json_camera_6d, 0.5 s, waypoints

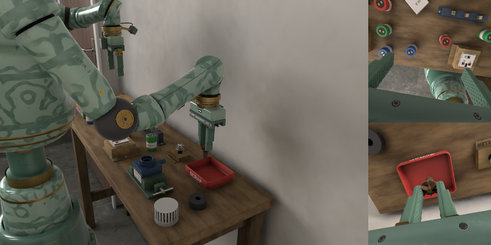R 62 62 887, -2 92 38, -51 -34 79, 23. L -250 -195 1126, 1 92 39, 46 35 -82, 110. Camera 510, 0 -92 -39
{"right": {"position": [0.062, 0.062, 0.887], "rotation": [-0.860, 0.181, -0.477, -0.509, -0.338, 0.792], "gripper": 0.023}, "left": {"position": [-0.250, -0.195, 1.126], "rotation": [0.890, -0.183, 0.417, 0.455, 0.345, -0.821], "gripper": 0.110}}

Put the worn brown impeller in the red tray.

{"right": {"position": [0.063, 0.090, 0.899], "rotation": [-0.858, 0.191, -0.476, -0.513, -0.333, 0.791], "gripper": 0.018}, "left": {"position": [-0.250, -0.195, 1.126], "rotation": [0.889, -0.176, 0.422, 0.457, 0.345, -0.820], "gripper": 0.110}}
